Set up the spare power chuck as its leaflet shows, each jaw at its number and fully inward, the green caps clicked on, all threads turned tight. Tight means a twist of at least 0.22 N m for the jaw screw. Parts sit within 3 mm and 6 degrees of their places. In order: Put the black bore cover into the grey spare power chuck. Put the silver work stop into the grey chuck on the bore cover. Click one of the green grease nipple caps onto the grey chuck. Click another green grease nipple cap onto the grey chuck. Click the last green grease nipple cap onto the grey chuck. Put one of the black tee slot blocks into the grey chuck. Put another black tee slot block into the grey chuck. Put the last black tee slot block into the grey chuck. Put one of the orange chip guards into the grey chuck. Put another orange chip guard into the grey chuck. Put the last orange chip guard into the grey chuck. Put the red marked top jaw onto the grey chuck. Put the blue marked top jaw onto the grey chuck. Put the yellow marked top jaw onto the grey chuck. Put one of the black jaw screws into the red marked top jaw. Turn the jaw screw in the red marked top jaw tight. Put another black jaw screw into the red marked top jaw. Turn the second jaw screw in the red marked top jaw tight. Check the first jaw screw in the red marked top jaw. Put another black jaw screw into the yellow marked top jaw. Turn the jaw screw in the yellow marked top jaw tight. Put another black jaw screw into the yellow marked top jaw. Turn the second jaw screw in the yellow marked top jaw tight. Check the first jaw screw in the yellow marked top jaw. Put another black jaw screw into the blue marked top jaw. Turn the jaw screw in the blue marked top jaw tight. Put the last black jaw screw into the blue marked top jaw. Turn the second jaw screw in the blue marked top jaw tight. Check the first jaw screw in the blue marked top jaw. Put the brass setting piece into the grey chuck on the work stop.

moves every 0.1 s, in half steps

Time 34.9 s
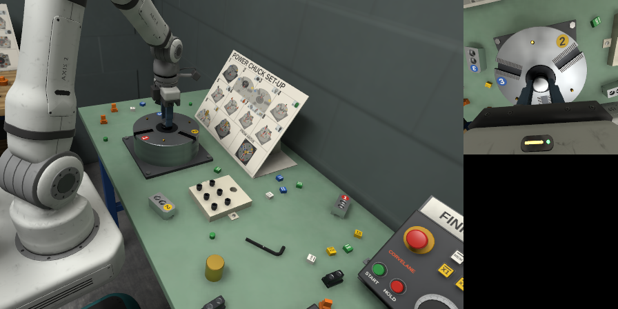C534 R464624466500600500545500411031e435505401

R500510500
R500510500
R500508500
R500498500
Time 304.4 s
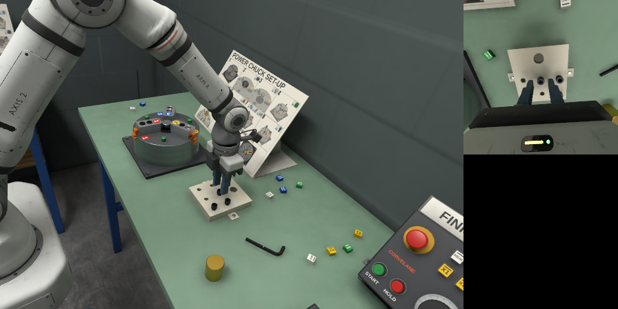C534 R509641412500600500554500416030e450518380

R500514500
hold
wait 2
R498498499500500500470
hold
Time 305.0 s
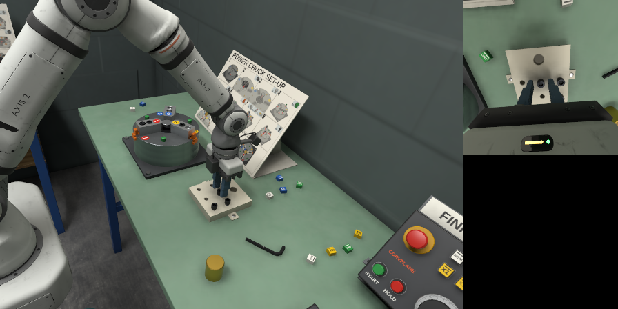C534 R509642412500600500554500416030e450519380

R500500500
hold
R500500500
hold
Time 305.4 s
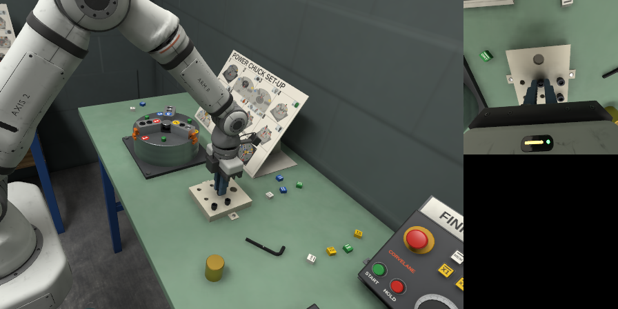C534 R509642412500600500554500416013e451519380

hold
hold
R500472500500496500500
R498444503500486500500
R488426516500454500500
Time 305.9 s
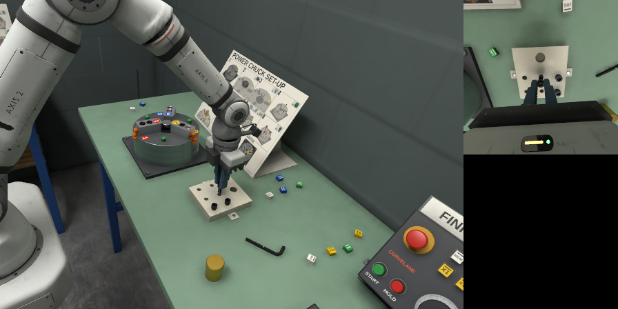C534 R508635413500600500561500421013e448517379

R478426534500420500500
R471440546500402500500
R468456551500398500500
R468466551500398500500
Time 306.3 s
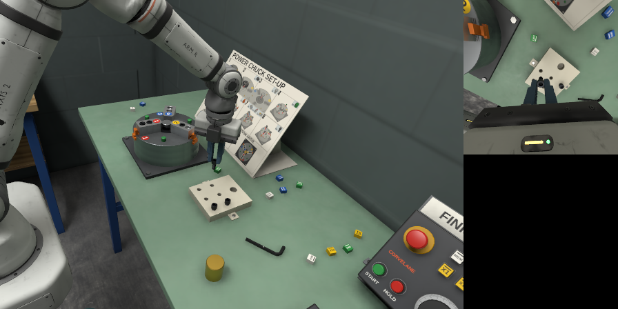C534 R502622423500600500598500482013e440512379

R468470551500398500500
R470472548500398500500
R471470546500398500500
R471470546500398500500
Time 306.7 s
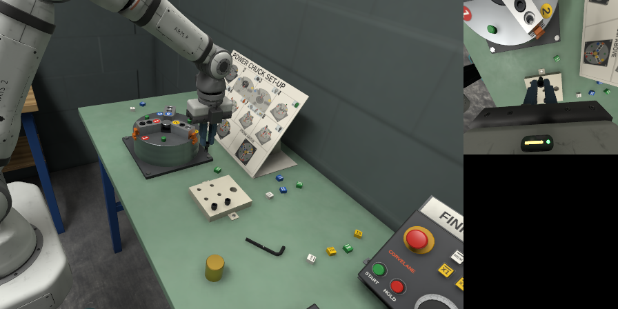C534 R496616433500600500583500556013e435511381

R470472545500398500500
R471470546500398500500
R471470546500398500500
R469470549500398500500
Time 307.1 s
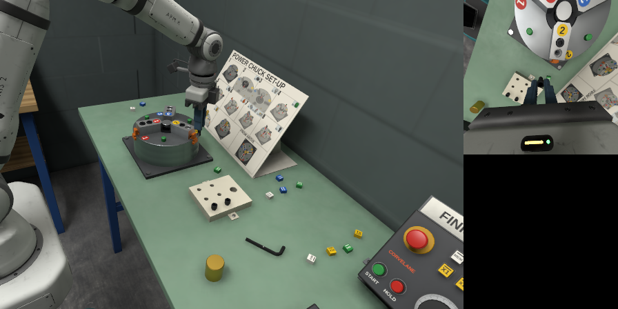C534 R490610444500600500521500598013e431511384

R466470553500398500500
R463476557500398500500
R462488559500406500500
R474512540500430500500
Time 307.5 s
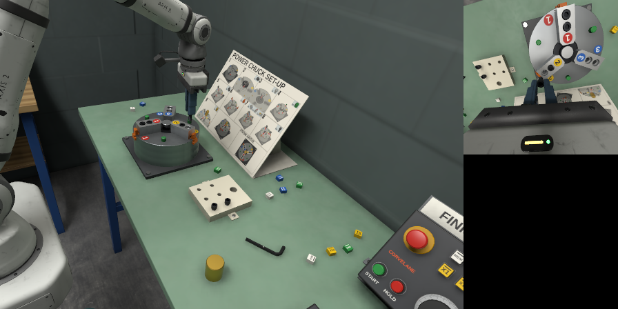C534 R482606456500600500451501587013e428512388

R491532518500456500500
R499526504502480501500
R500510500
hold
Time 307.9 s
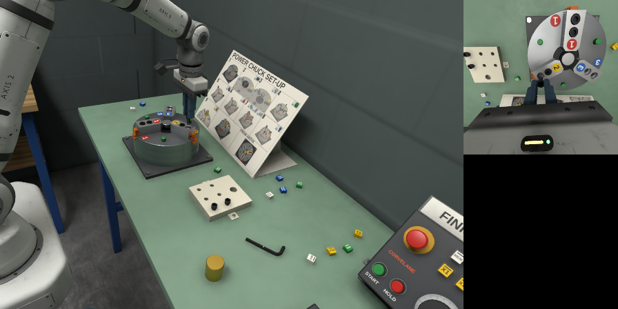C534 R481611457500600500440500580013e429513391

hold
hold
hold
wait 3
R500514500
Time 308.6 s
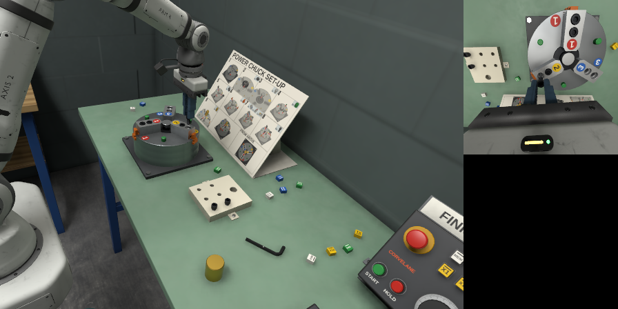C534 R481610457500600500440500580013e429513391

R500528500
R500524500
hold
hold
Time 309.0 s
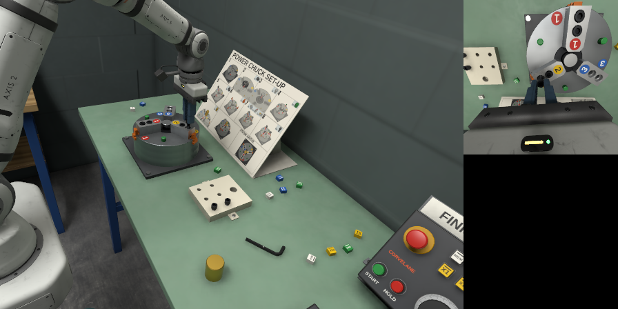C534 R481615457500600500440500580013e430514392

hold
hold
R498504499
R498508499
R500508500
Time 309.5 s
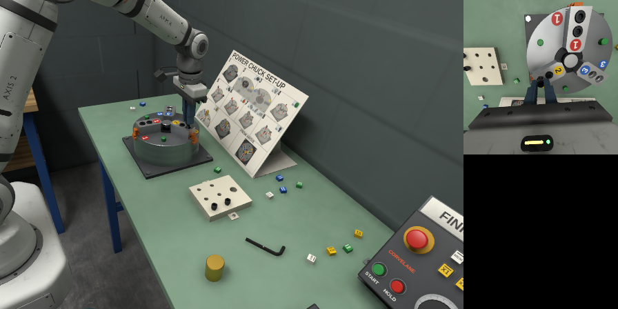C534 R481616457500600500440500580013e430514392

R500508500
R500510500
R500510500
R500508500
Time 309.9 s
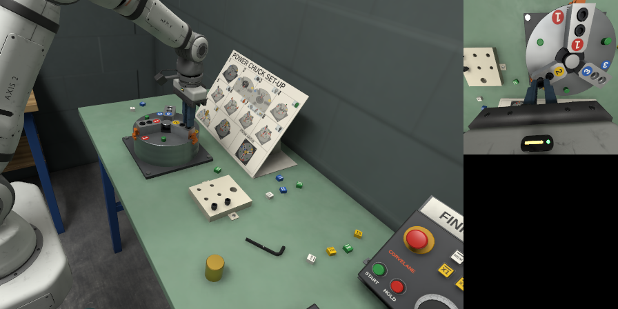C534 R481618457500600500440500580013e431515393

R501508498
R501508498
R500508500
R500498500
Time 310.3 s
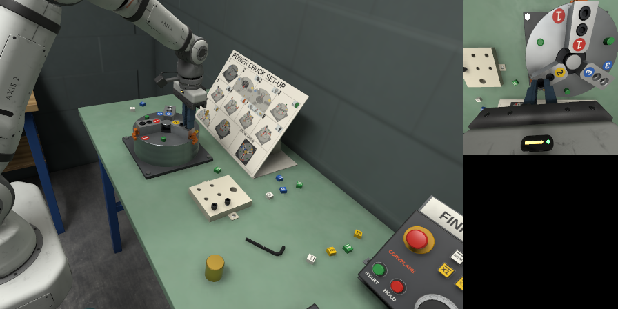C534 R481619457500600500440500580013e431515393

hold
hold
hold
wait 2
R500500500500548500500
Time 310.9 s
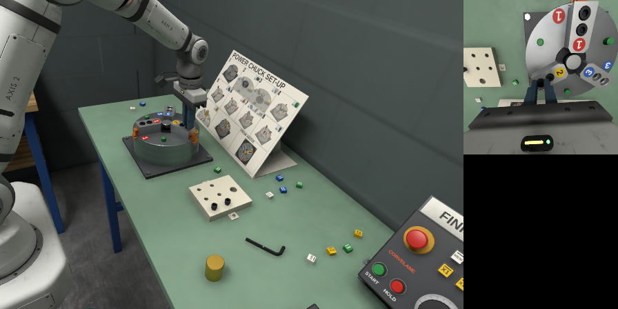C534 R481619457500600500440500580013e431515393

R498500499500598500500
R498500499500618500500
R498500499500618500500
R498500499500618500500
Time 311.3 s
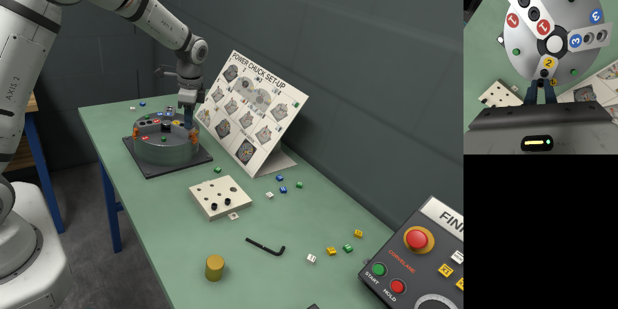C534 R481619457500600500516500599013e431515393

R498500499500618500500
R498500499500618500500
R498500499502620501500
R498500499502620501500
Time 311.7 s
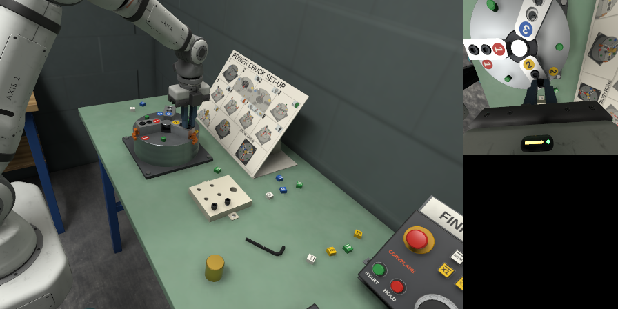C534 R481619457500600500587500550013e431515393

R498500499502618501500
R498500499499618502500
R498500499500618503500
R498500499502618501500
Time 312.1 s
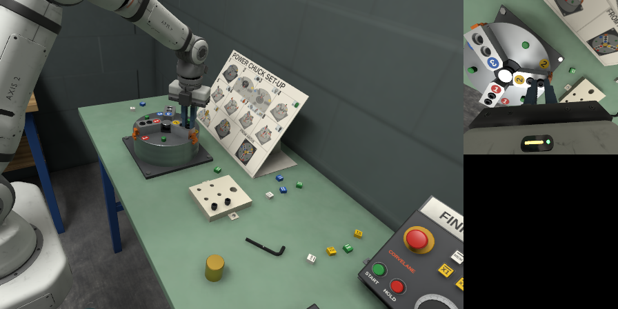C534 R481619457500600500593500464013e431515393

R498500499500620500500
R498500499500620500500
R498500499502618501500
R498500499502618501500
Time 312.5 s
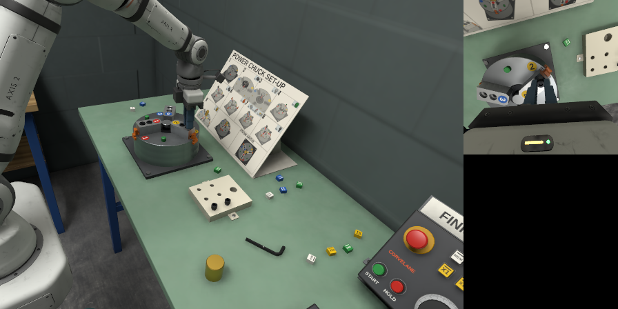C534 R482619457500600500530500405013e431515393

R498500499502618501500
R498500499502618501500
R498500499502620501500
R498500499502620501500
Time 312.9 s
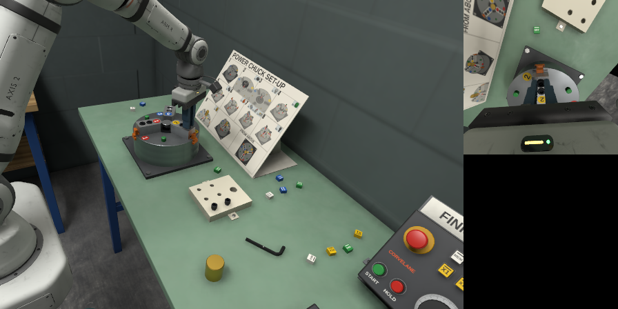C534 R482619457500600500445500417013e431515393

R498500499500618500500
R498500499500618500500
R498500499502618501500
R498500499502620501500
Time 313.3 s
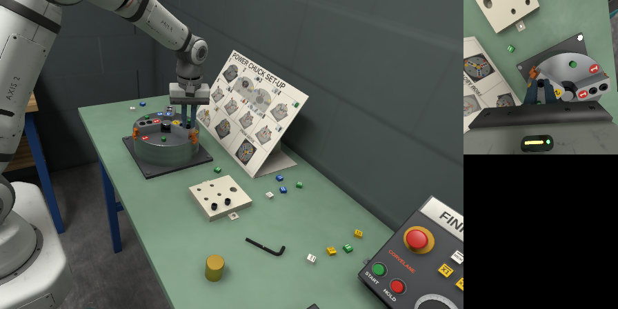C534 R481619457500600500400500491013e431515393

R498500499500612500500
R498500499500568500500
R498500499500524500500
hold
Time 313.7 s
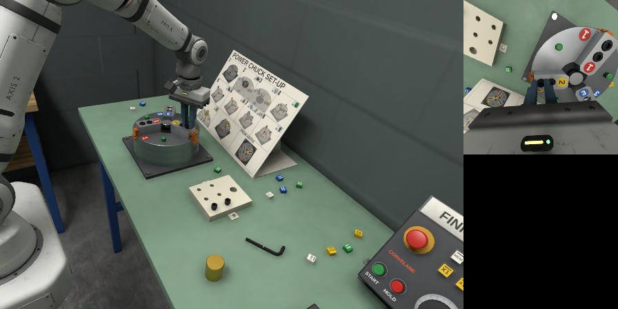C534 R481619457500600500410500543013e431515393

hold
R498500499500500500510
R498500499500500500508
hold
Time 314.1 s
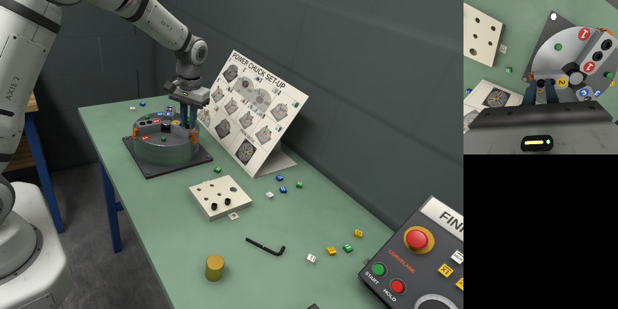C534 R481619457500600500410500544021e431515393

R500500500500498500500
R502498501
R502494501
R501488498500492500500
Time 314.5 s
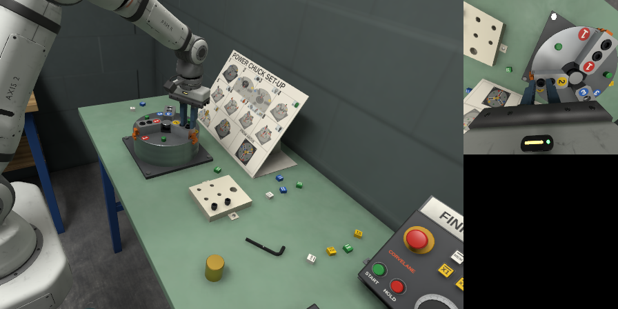C534 R481619457500600500409500542021e431515393

R501490498500454500500
R500496500500412500500
R499500502500392500500
R498500499500390500500
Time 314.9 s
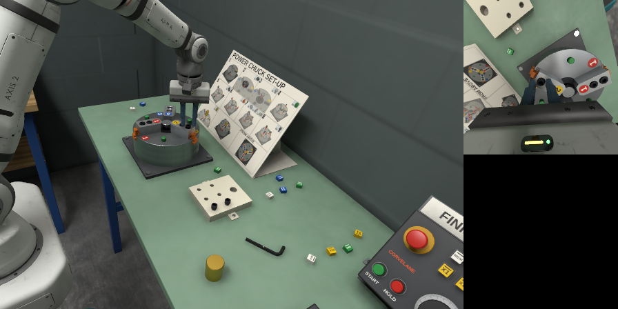C534 R481618457500600500402500479021e431514393

R498500499500390500500
R500500500498388499479
R500500500498388499500
R500500500500390500500
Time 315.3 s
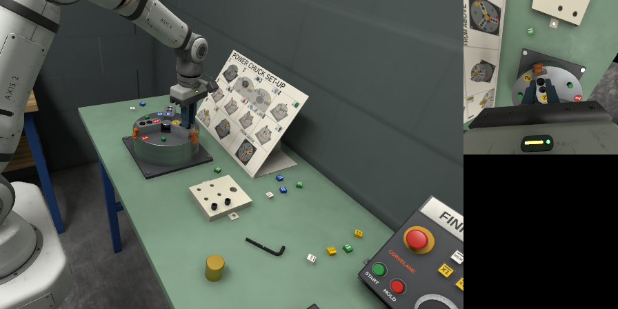C534 R481618457500600500450500414014e431514393

R500500500500390500500
R500500500500388500500
R500500500500388500500
R500498500498390499500
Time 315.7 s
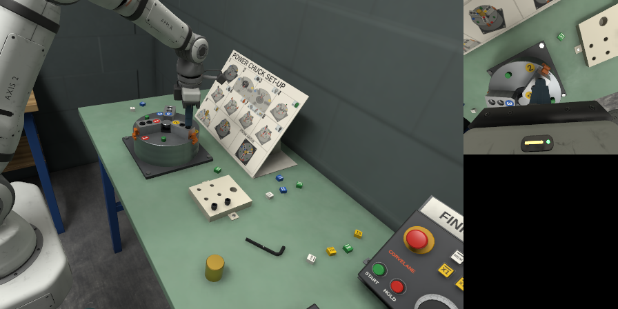C534 R482618457500600501530501405000e431514393

R500498500498390499500
R498500499500388500500
R500500497500388500500
R500500500500390500500
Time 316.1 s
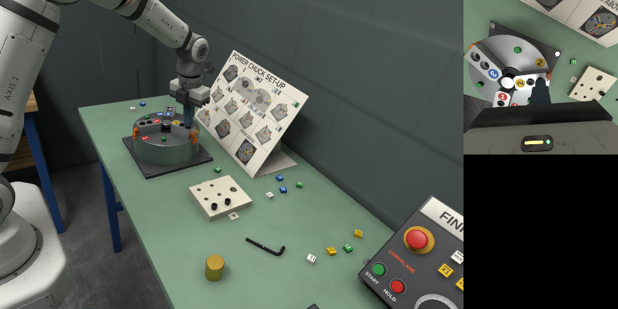C534 R481618456500600500591500459000e431514393

R499500502498390499500
R500500500498388499500
R500498500500388500500
R500500500500390500500
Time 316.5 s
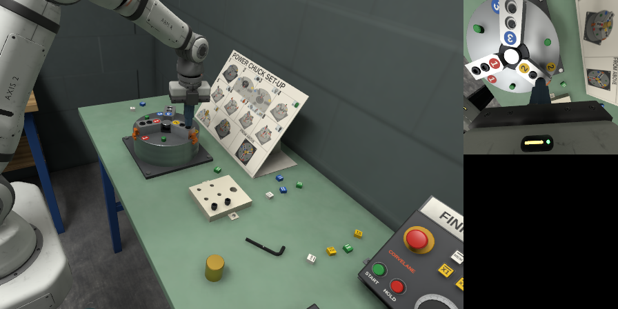C534 R481618457500600500592500540000e431515393

R500500500500390500500
R500500500500388500500
R501498498500388500500
R501500498498390499500
